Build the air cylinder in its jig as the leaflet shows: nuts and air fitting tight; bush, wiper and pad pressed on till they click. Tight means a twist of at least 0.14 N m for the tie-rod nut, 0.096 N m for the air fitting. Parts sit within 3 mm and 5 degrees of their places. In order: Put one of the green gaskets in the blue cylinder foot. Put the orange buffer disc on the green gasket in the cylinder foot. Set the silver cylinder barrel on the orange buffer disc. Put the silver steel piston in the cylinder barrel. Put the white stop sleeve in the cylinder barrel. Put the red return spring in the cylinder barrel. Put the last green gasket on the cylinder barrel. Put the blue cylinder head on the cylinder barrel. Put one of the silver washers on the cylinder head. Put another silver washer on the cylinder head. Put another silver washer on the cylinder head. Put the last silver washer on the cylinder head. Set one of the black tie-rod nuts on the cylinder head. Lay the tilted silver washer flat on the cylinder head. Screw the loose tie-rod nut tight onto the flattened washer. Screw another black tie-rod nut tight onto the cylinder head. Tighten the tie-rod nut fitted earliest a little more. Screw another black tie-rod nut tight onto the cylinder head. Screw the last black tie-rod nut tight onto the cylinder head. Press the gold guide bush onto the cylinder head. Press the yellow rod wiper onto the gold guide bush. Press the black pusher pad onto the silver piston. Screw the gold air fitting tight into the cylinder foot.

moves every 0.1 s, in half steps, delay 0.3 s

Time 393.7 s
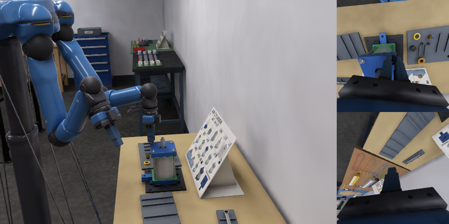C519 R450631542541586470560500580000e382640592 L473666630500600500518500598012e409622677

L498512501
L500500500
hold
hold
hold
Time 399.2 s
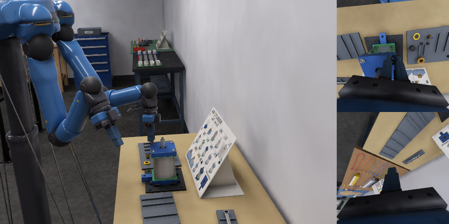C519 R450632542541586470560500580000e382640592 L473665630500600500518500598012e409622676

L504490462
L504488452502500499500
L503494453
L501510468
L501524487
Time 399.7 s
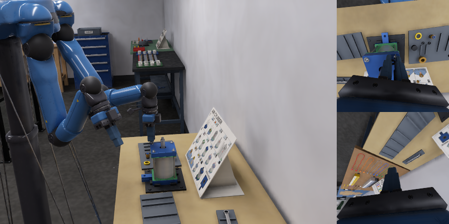C519 R450631542541586470560500580000e382640592 L473663625500600500518500598012e412618672

L501518497
hold
L499500503
hold
hold
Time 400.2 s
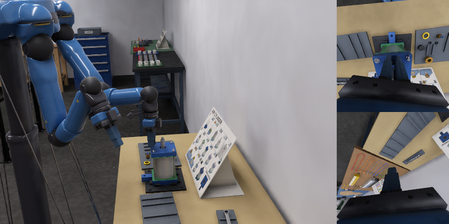C519 R450631542541586470560500580000e382640592 L474666619500600500518499598012e412616669

L499504498
L499508498
L500508500
L500508500
L500508500
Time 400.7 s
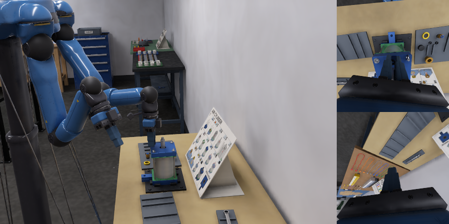C519 R450632542541586470560500580000e382640592 L474667619500600500518500598012e412616670

L498508501
hold
L500502500
hold
hold
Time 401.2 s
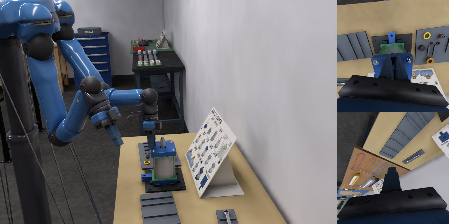C519 R450631542541586470560500580000e382640592 L474669619500600500518500598012e412616670

L500500500500500500515
L500500500500500500507
hold
L500502500
hold
L500502500500500500481
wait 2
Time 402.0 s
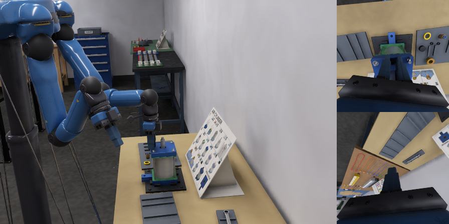C519 R450631542541586470560500580000e382640592 L474669619500600500518500598019e412616670

hold
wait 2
L499488503
L499474506
L498466516
L497466528
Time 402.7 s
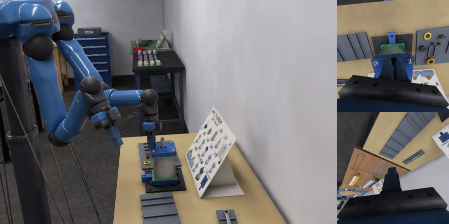C519 R450632542541586470560500580000e382640592 L474669619500600500518500598012e412616670

L496476541
L496490548
L498508537
L500518519500500500500
L500512504
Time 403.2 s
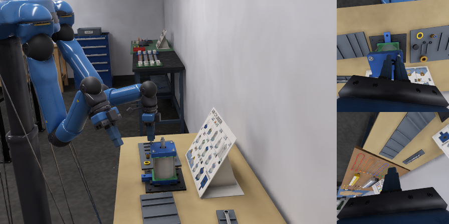C519 R450631542541586470560500580000e382640592 L473662628500600500518500598012e410620675

L500504500
hold
hold
L498500501
L498504501
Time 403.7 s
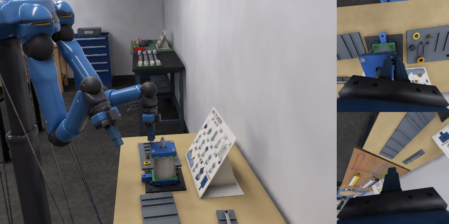C519 R450632542541586470560500580000e382640592 L473664630500600500518500598012e409621676

L498508501
L500510500
L500510500
L500500500
hold
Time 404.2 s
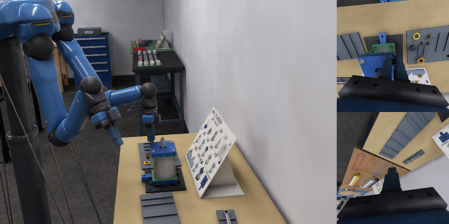C519 R450631542541586470560500580000e382640592 L473666630500600500518500598012e409622677

L500500500
hold
hold
hold
hold
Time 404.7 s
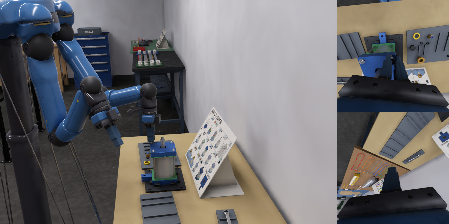C519 R450632542541586470560500580000e382640592 L473666630500600500518500598012e409622677

hold
L500502500
L500504500
L500508500
L500512500
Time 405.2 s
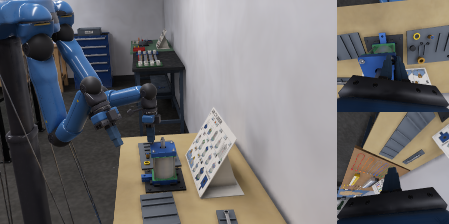C519 R450631542541586470560500580000e382640592 L473666630500600500518500598012e409622677

L500500500
hold
hold
hold
hold
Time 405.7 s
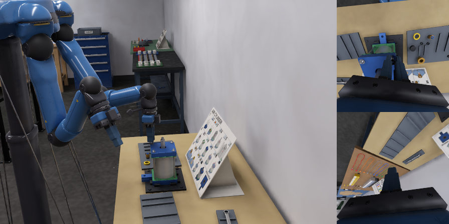C519 R450631542541586470560500580000e382640593 L473666630501600500518500598012e409622677

hold
hold
hold
L500504500
L501508502
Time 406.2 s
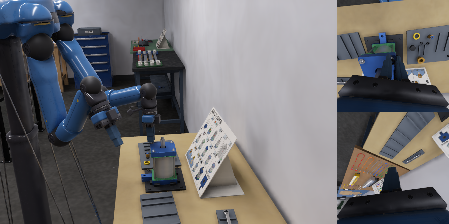C519 R450631542541586470560500580000e382640592 L473666630500600500518500598012e409622676

L501512502
L500500500
hold
hold
hold
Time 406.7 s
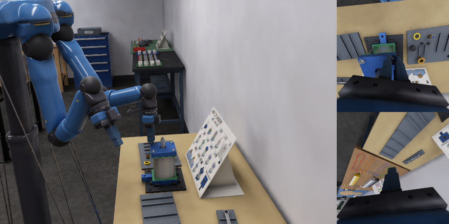C519 R450631542541586470560500580000e382640592 L473666630501600500518500598012e409622677

hold
hold
hold
L503502501
L503504501
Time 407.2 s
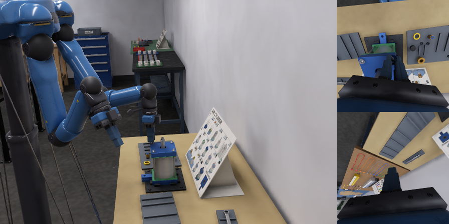C519 R450631542541586470560500580000e382640592 L473666630500600500518500598012e409622677

hold
L499504503
hold
L498504501
L497504499
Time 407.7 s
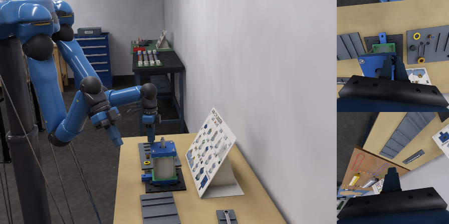C519 R450631542541586470560500580000e382640592 L473666630500600500518500598012e409622677

hold
L499504498
L499504498
L501504497
L502504499
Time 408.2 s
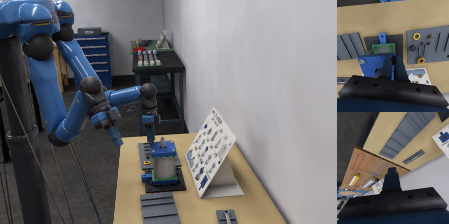C519 R450631542541586470560500580000e382640592 L473666630501600500518500598012e409622677

L503504501
L504504502
L501504502
hold
L498504501
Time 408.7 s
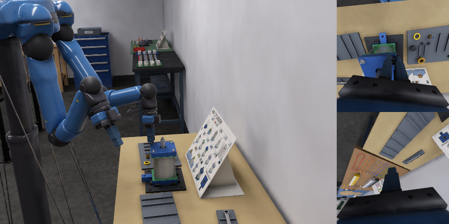C519 R450631542541586470560500580000e382640592 L473666630500600500518500598012e409622676

hold
hold
L503504501
L504504500
L504504502
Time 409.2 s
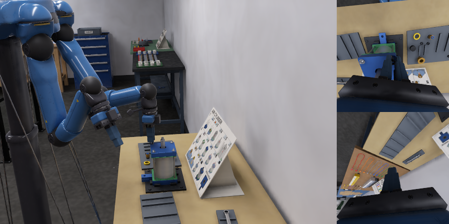C519 R450631542541586470560500580000e382640592 L473666630501600500518500598012e409622677

L500504504
L498504504
L495504503
L494504499
L493504497
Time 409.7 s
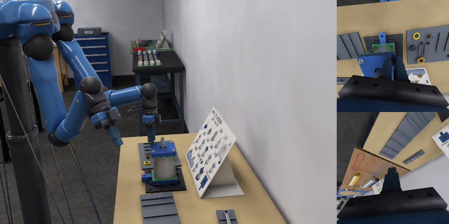C519 R450631542541586470560500580000e382640592 L473666631500600500518500598012e409622677

L497504495
L500504496
L501504497
L504504500
L506504501
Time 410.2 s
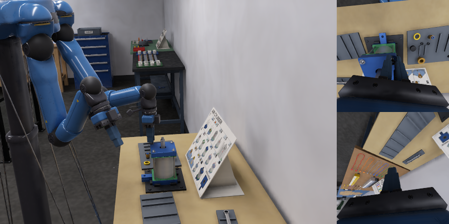C519 R450631542541586470560500580000e382640592 L472666630501600500518500598012e409622677

L505504504
L500504504
hold
L498504501
hold
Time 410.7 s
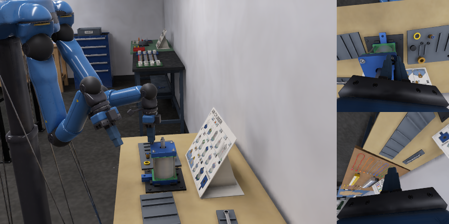C519 R450631542541586470560500580000e382640592 L473666630500600500518500598012e410621676

hold
hold
L500498500
L500492500
L500490500
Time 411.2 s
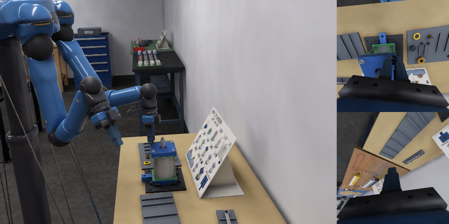C519 R450631542541586470560500580000e382640592 L473666630500600500518500598012e409622677

hold
hold
hold
L502494482
L504490462
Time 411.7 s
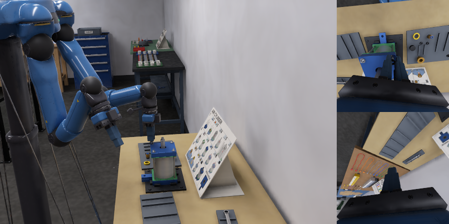C519 R450631542541586470560500580000e383640592 L473665630500600500518500598012e409622676

L503490453
L504494455
L503508467
L501522487
L499518498
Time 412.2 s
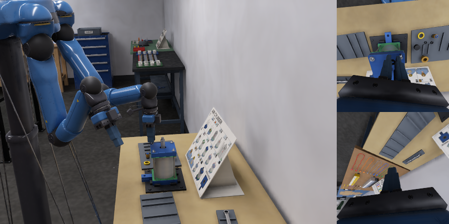C519 R450631542541586470560500580000e382640592 L473663622500600500518500598012e411618672

hold
hold
L500500500
hold
L500504500
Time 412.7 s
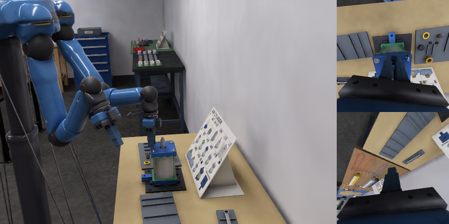C519 R450631542541586470560500580000e382640592 L474666619500600500518500598012e412616670

L500508500
L500510500
L500508500
L500508500
L500508500
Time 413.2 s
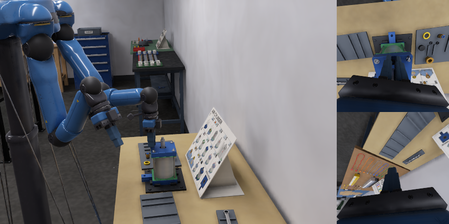C519 R450632542541586470560500580000e382640592 L474668619500600500518500598012e412616670

L500506500
hold
hold
hold
L500500500498500501515
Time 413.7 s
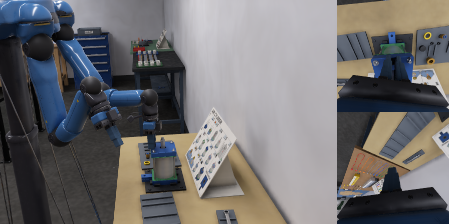C519 R450631542541586470560500580000e382640592 L474669619500600500518500598012e412616670

L500500500499500503507
hold
L500502500
hold
L498502501500500500473
hold
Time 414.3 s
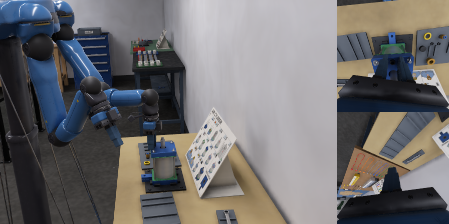C519 R450631542541586470560500580000e382640592 L474669619499600500518500598027e413616670

L499502498
hold
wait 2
L499488498
L499474503
L498466516
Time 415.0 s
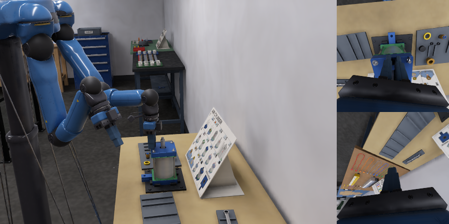C519 R450631542541586470560500580000e382640592 L474669619499600500518500598012e413616670

L497466528
L497476543
L497490550
L495508537
L498516518
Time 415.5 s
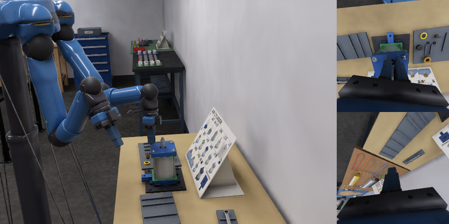C519 R450632542541586470560500580000e382640592 L474662623499600499518501598012e412618673

L499512506
L500504500
hold
hold
L500500500
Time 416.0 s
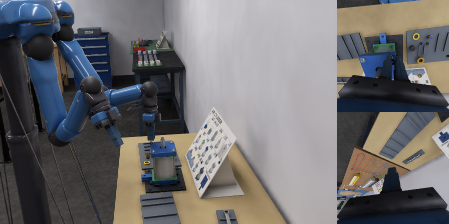C519 R450631542541586470560500580000e382640592 L473664630499600500518500598012e410621676

L500504500
L500510500
L500512500
L500508500
L498508501
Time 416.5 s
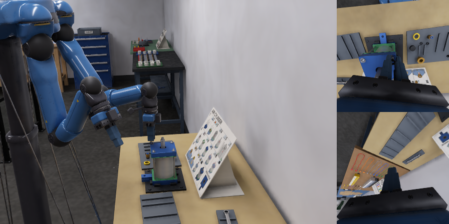C519 R450631542541586470560500580000e382640592 L473665630499600500518500598012e410621676

L500500500
hold
hold
hold
L498500501
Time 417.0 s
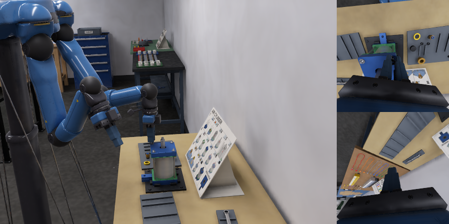C519 R450631542541586470560500580000e382640592 L473666630499600500518500598012e410621676

hold
hold
L500502500
L503504501
hold
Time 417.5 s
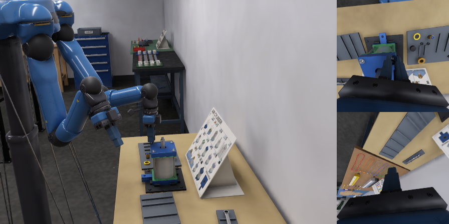C519 R450631542541586470560500580000e382640592 L473666630499600500518500598012e410621676

L499504503
L498504504
L497504502
hold
L496504498
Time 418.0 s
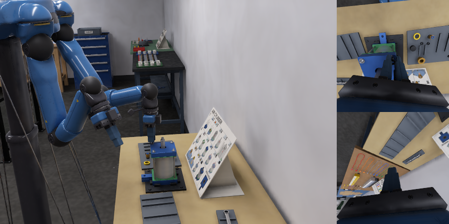C519 R450631542541586470560500580000e382640592 L473666630499600500518500598012e410621676

hold
L499504498
hold
L502504499
L503504501
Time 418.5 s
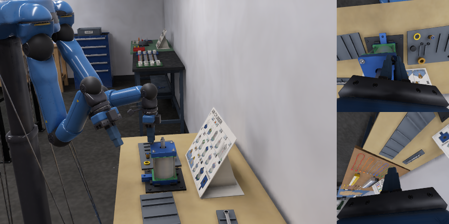C519 R450631542541586470560500580000e382640592 L473666630500600500518501598012e410621676

hold
L499504503
hold
hold
hold
